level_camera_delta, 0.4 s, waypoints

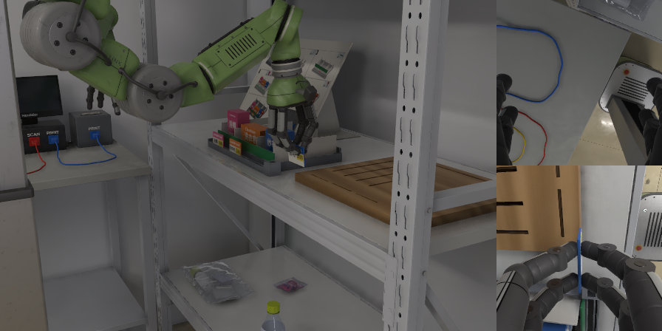R 95 279 1154, 12 99 6, -87 14 -47, 0, tips 18 -6 147, 18 7 146, -18 7 146, -18 -7 146. L -414 278 1660, 0 100 0, 72 0 -69, 126, tips 18 74 147, 18 -74 147, -18 -74 147, -18 74 147. Base. Camera 359, 0 27 96, 100 1 0

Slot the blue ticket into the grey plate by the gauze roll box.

R431500563506500489500t500509496i500487494m500488494r500512495 L499500500500500500500 B500500500
